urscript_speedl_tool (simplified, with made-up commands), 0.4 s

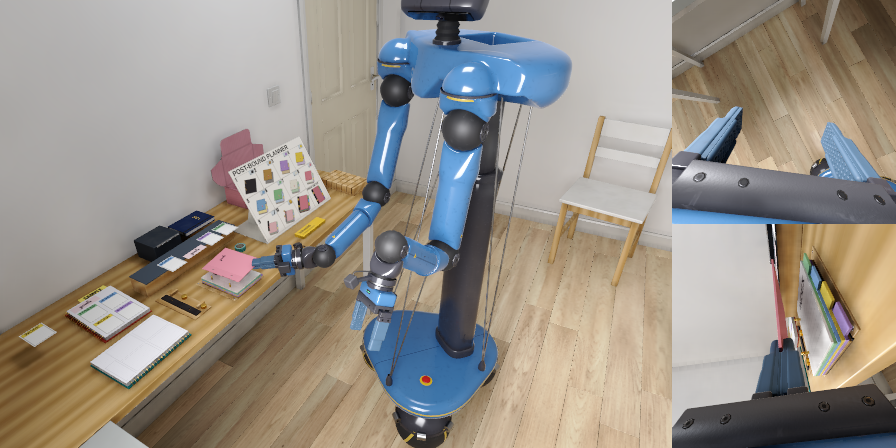R -292 846 1191, -100 9 -1, 9 99 9, 2. L 40 778 789, -30 89 -35, -37 23 90, 94. Base. Camera 919, -2 51 86, 100 4 0

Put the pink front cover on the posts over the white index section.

right: speedl(in_tool([0.000, 0.000, 0.000, 0.00, 0.00, 0.00]), a=5)
right: rq_move(255)
left: speedl(in_tool([0.000, 0.000, 0.000, 0.00, 0.00, 0.00]), a=5)
left: rq_move(0)
set_base([0.038, 0.019, -0.001])
